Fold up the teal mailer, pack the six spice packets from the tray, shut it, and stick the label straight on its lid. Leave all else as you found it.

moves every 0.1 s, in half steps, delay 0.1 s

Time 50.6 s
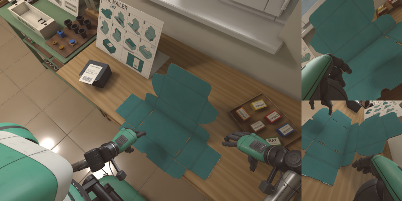C559 R559686298496600504437494577096t517487623i521606624m504606625r487607621l472604602e524667225 L465708320523594525435534432048t515497625i515410626m506456574r490459566l478461560e361706284

hold
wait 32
R460508523500496498500 L500502498502500498500t500499499i500501498e493500511
R421516546500494496500 L498506496504500496500t500495494i500507490e485498517
R404522553498492496500 L496508496504500496500t501489485i501511482e483498513
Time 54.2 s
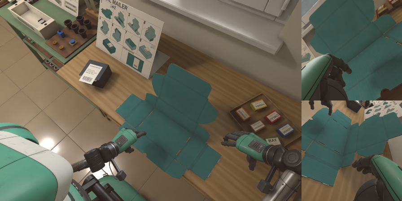C559 R556686300497600504436495577096t515487623i521606624m504606625r487607622l472604602e523669225 L466708319524594525435535432048t515496624i515410625m506456574r490459566l478461560e361705285

R406520553500492496500 L496508496t501490484i501509485e486496503
R406520553500492498500 L498508496504500498500t500497491i501502492
R406520553500492498500 L500508496504500496500t500500497i500499500
R406522553500492498500 L498508496504500496500t500495499i501505499m500500499r500500499l501500499
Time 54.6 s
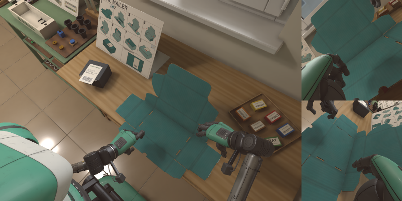C559 R536691312500600503431498573096t515487623i521606624m504606625r487607622l472604602e518676229 L465709319526592528436538433031t516485609i516422608m506456574r490459566l478461560e358705287

R408520553500494496500 L496506496t500499498i500502499m500500501r500501500
R417530546500494498500 L496508496504500498500t500496500i501505498m500500499r500500499
R433544537500494498500 L498508496504500496500t500501499i499498500m500500501r500500501
R458568523 L498508496504500496500t500500499l500500501
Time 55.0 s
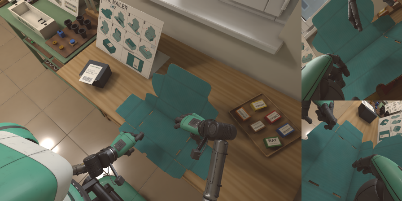C559 R516697323502600502428500569096t515487623i521606624m504606625r487607622l472604602e513681235 L464711318528591530437541434028t516483608i516425607m506456574r490460566l479461559e355704286

R481584511 L498508498504500496500
R494568502 L500520500i500499500
R500540500 L502532500504500498500
R500526500 L500536502504500496500r500500499
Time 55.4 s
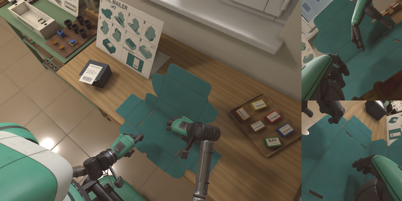C559 R510712326503600502427501568096t515487623i521606624m504606625r487607622l472604602e508686234 L464714317531590532438544435028t516483607i516423608m506456575r490460567l479461560e352703286

R500524500 L500534502504500496500
R500516498 L500522502
Rm500501501
hold
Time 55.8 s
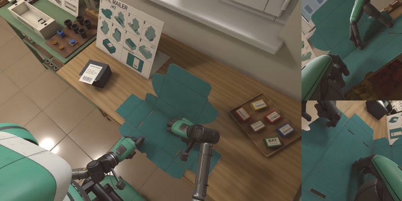C559 R510715326502600504427499568096t515487623i521606624m504606624r487607622l472604602e508687233 L464721317533588534439548436028t516483607i516423608m506456575r490460566l479461560e350702286

hold
hold
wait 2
L500498504
Rt500501500
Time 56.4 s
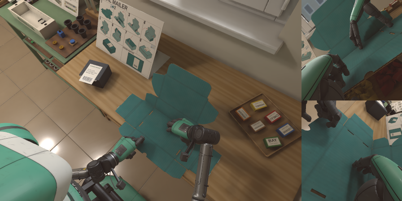C559 R510715326502600505427498568096t515487623i521606624m504606625r487607622l472604602e507687233 L464721318533588534439547436028t516483607i516423608m506456575r490460566l479461560e350702287

hold
Rm500501502
R500514500
Rm500502502
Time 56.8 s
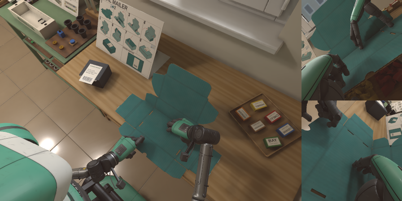C559 R511715326502600505427498568096t515488623i521606624m504606625r487607622l472604602e507687233 L464721318533588534439547436028t516483607i516423608m506456575r490460566l479461560e350702287

hold
Rt500501500
hold
Rt500502500
Rm499502500
Rt500502500
Rt501502501
Rt501503501
Rm499502500
hold
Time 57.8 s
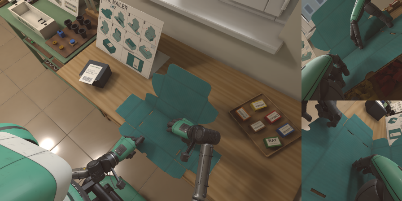C559 R511715326502600505427498568096t515490623i521606624m504606625r487607622l472604602e508687233 L464721318533588534439548436028t516483607i516423608m506456575r490460566l479461560e349702287

hold
hold
Rm499502501
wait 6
Rt501503501
hold
hold
Rt501504501
hold
Rt501503501
hold
hold
Rt501502500m498502501
hold
hold
Rt501503501 L517504519498498502500
L533502534494498504500
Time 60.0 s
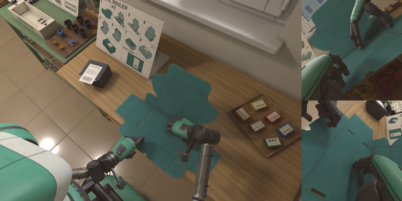C559 R511715326502600505426498568096t516491623i521606624m504606625r487607622l472604602e508687233 L464720318533588534439548436028t516483607i516423608m506456575r490460566l479461560e349702287

L528488528492500507500e542514521
Rt500502500 L513472517491500509500
Rm499502500 L507458510487500511500
L509448509485502513500e554512524
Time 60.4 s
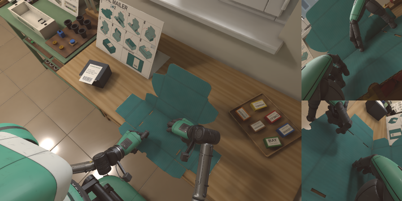C559 R511715326502600505426498568096t516492623i521606624m503606626r487607622l472604602e508687233 L469718323528591530438541434029t516484607i516423608m506456575r490460566l479461560e358705290

L513446513491502511500t500499499e552508546
L517450517496500502500e544504553
Rm501502500 L522452524506500494500t501498498e527500540
Rt500501500m501502501 L526456530515500485500e516500525
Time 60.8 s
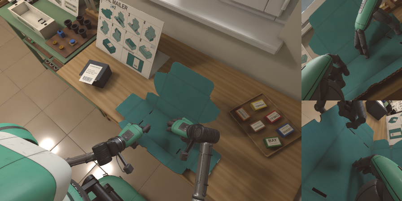C559 R510714327503600504427499568096t516491623i521606624m503606625r487607622l472604602e508686234 L471708326523594524435533431030t515485608i516423608m506456575r490460566l479461560e367706297

L531464536519500483500e507498519
L533476540519500483500t500497498e505498520
Rm502501501 L535488543519498483500t500497498e503496520
Rm503500501 L533502544517498485500
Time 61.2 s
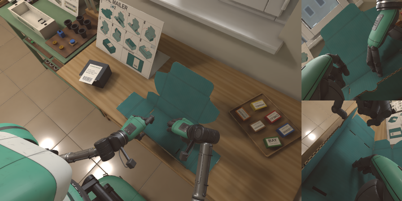C559 R511715327502600504427499569096t516492623i521606624m502608625r487607622l472604602e508687234 L478701333534587536440549437029t517484607i516423608m506456575r490460566l479461560e370706302

Rm504500501 L531516542513500487500t499499498
Rm504499501 L531530538509500491500
Rm505499501 L524536530
L518536523t499503500
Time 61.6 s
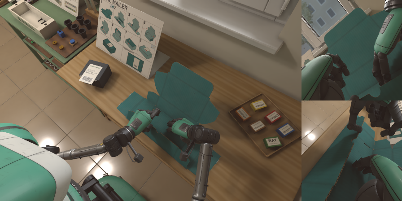C559 R511715327502600504427499569096t516492623i521606624m502608625r487607622l472604602e508687233 L485702341542579544446561442026t516481606i516423608m506456575r490460566l479461560e371706306

Rm505498501 L511532517
Rt499501500 L507528514t499504501
Rm504497501 L505528514t500505501
Rm504496501
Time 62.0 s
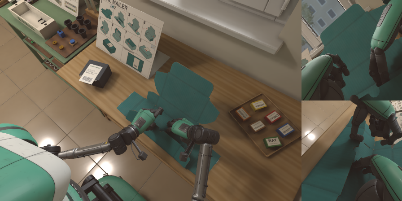C559 R510715326502600505427499569096t515492623i521606624m504609625r487607622l472604602e507687233 L488706344543579545446562443026t516480605i516423608m506456575r490460566l479461560e372705306

Lt500506501
Rm503495501 L503524510t500507501
R500514498m503495501
Rm502494501 Lt500507501
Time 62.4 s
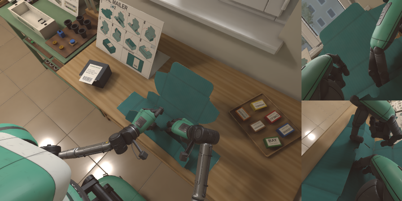C559 R510715326502600504427499569096t515491623i521606624m505609625r487607622l472604602e507687233 L488706344543579544446562443026t516481606i516423608m506456575r490460566l479461560e373705306

Lt500508501
Rt501501500m502494501
Rt502501501m502493502 Lt500508500
Lt500509500
Rm502493502
Rm502493502
Rt502501500m501492502 Lt500509500
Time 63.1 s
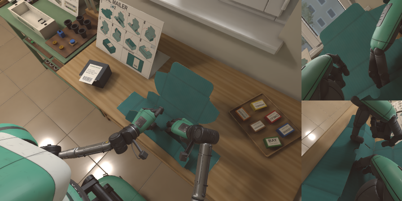C559 R510715327502600504427499568096t515491623i521606624m505608625r487607622l472604602e507687234 L488706344543579544446562443027t516482607i516423608m506456575r490460566l479461560e373705306

hold
Rt502501500 Lt500510499
hold
Rm501491502
Lt501510499
hold
Rt503501500 L488516497491502509500
Rm501491502 L466496478476506524500t501510498
Rm501490502 L449476462467508535500e507498516
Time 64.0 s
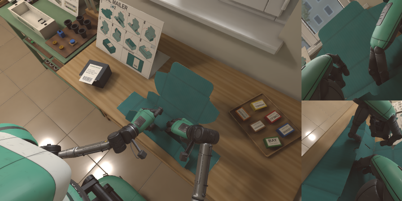C559 R510715327502600505427498568096t516490623i521606624m505607625r487607622l472604602e507687234 L486706343539583540443555440034t516488608i516423608m506456575r490460566l479461560e373705307

L438468449461506537500t500502497e523500508
L425468468462504529500t500500497
Rt501502501 L411466513467502513500t500496498
Rm500490502 L404470551472500500500t500495499
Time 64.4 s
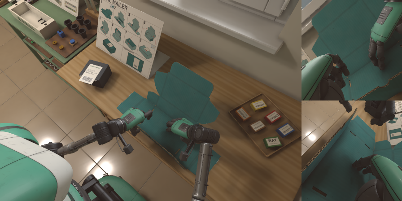C559 R510715327502600504427498568096t516491622i521606624m505607625r487607622l472604602e508687234 L471699336521597515432525431034t516489608i516423608m506456575r490460566l479461560e375705308

L403478569475500494500
L414496581479502492500t500498499
Rt500502500m500490502 L429518594485502489500
L452524578491500493500
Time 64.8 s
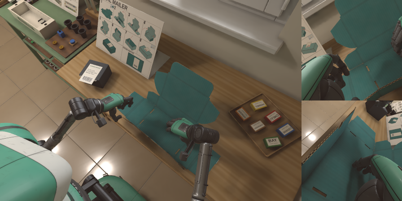C559 R510715327502600504427498568096t516490623i521606624m505607625r487607622l472604602e507687234 L452696352527596498433517428029t516484607i516423608m506456575r490460566l479461560e362704309

L479514540496500496500
Rm500490502 L497504510
hold
hold
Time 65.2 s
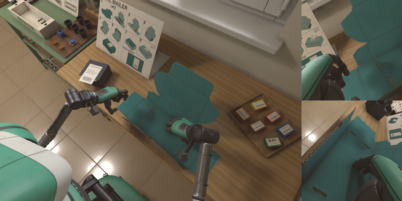C559 R510715327502600504427498568096t516491623i521606624m504607625r487607622l472604602e507687234 L447698359530595495433517428029t517484607i516423608m506456575r490460566l479461560e356702309

hold
L502502500
L502504498
Rm499489502
L502502500
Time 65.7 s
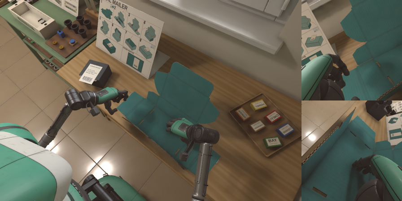C559 R510715327502600504427498568096t516491622i521606624m504607625r487607622l472604602e507687234 L447699359529595496433517428029t517484607i516423608m506456575r490460566l479461560e356702308

hold
hold
Rt500501500
hold
Rm500489503
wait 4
Rm500490502
hold
Rm500490501
hold
hold
Rt499501500
Rt499501501
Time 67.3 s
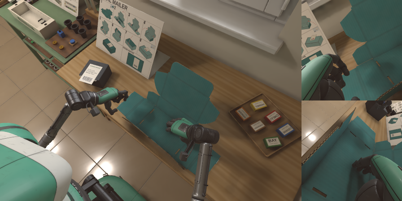C559 R510715327502600505426498568096t516491622i521606624m504606625r487607622l472604602e507687234 L447699359529595496433517428029t517484607i516423608m506456575r490460566l479461560e356702308

hold
hold
hold
hold
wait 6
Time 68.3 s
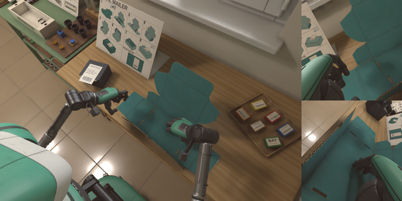C559 R510715327502600504427498568096t515491623i521606624m504606625r487607622l472604602e507687234 L447699359529595496433517428029t517484607i516423608m506456575r490460566l479461560e356702308

Rt500502500m500491502
hold
hold
hold
Rt500501500
hold
hold
hold
hold
hold
Rt499501500
hold
Rm501490502
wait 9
Rm500490501
hold
hold
Rm500490502
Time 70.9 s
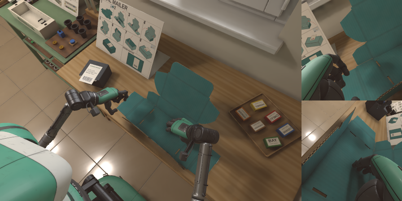C559 R510715327502600504427498568096t515491622i521606624m504606625r487607622l472604602e507687234 L447699359529595496433517428029t517484607i516423608m506456575r490460566l479461560e356702308

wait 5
L524510532502500500500
L547522563504500498500
Rm500490503 L554526574506500496500
L554524574506500496500
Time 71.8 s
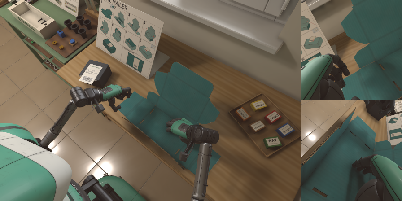C559 R510715327502600504427498568096t515491622i521606624m504607625r487607622l472604602e507687234 L452701365530595497433519428029t517484607i516423608m506456575r490460566l479461560e360702312

L554524572506500496500
L553530566506500496500
L554546550
Rt500501501 L554558528502500498500
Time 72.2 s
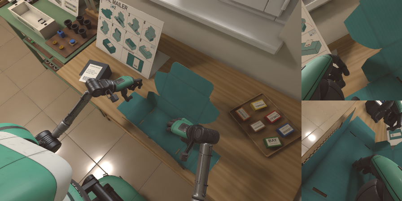C559 R510715327501600505427498568096t515491622i521606624m504606626r487607622l472604602e507687233 L463707381532595500433523429029t517483607i516423608m506456575r490460566l479461560e369701320

L558548496
L556528466
Rt500501500m500491501 L528504444
L497490430
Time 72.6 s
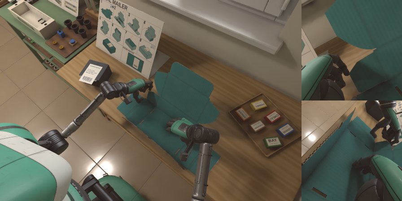C559 R510715327501600505426498568096t515491623i521606624m504606626r487607622l472604602e507687233 L475716381533594500433524429029t517483607i516423608m506456575r490460566l479461560e377702319

L494486418
Rm500495501 L508488413e487510463
Rm500498501 L532496415e498504480
Rm500499501 L549504426e510500497
